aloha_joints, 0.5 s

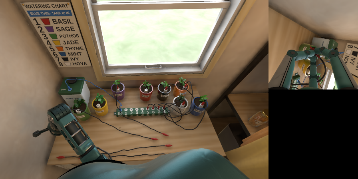R joints -3 18 106 22 -108 44, 583 50 223, 71 -5 -70, 51 -64 57, 2, tips 0 -5 145, 10 6 150, -10 6 150. Torso joints 745. Base. Head -40 52. Camera 88 -49 874, 47 -40 -78, -65 -76 0
[-0.045, 0.316, 1.854, 0.392, -1.892, 0.775, 0.01, 0.000, -0.005, 0.145, 0.010, 0.006, 0.150, -0.010, 0.006, 0.150, 0.745, 0.000, 0.000, 0.000, -0.702, 0.900]

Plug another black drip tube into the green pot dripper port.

[-0.055, 0.471, 1.499, -0.054, -1.858, 0.504, 0.17, 0.000, -0.004, 0.144, -0.026, -0.014, 0.116, 0.026, -0.014, 0.117, 0.745, 0.000, 0.000, 0.000, -0.700, 0.900]
